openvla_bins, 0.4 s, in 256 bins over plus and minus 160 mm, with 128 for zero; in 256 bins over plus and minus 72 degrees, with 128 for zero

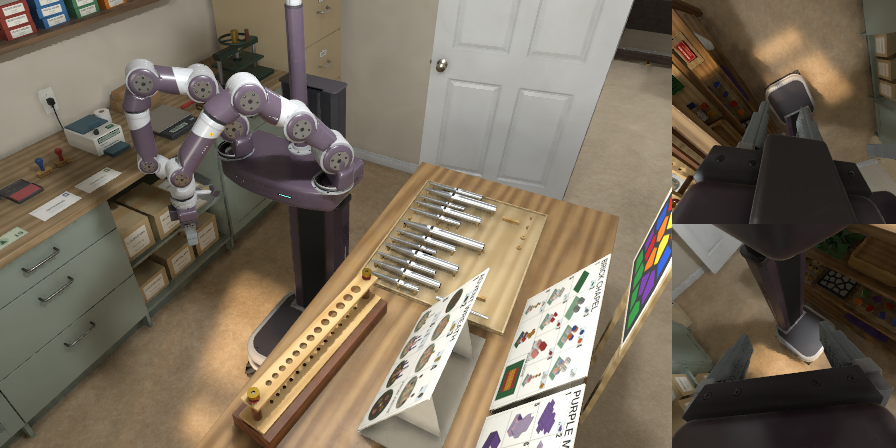R -443 -119 1717, 69 36 62, 34 60 -73, 94. L -423 34 1449, -5 76 65, -37 -62 69, 41. Base. Camera 1147, 0 -77 -63

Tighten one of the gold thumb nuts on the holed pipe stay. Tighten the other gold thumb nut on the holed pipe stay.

128 128 128 128 128 128 255 134 128 129 127 131 126 112 128 128 128
